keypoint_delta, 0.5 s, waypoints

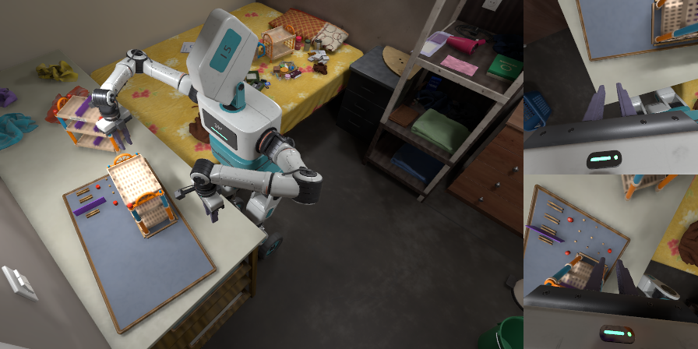R -571 996 904, -1 100 1, 55 0 83, 27. L -150 956 531, 0 100 0, -59 0 81, 27. Base. Camera 1218, 2 80 60, 100 -3 0

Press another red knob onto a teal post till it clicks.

R507662492499500500506500495 L500500500 B500500500
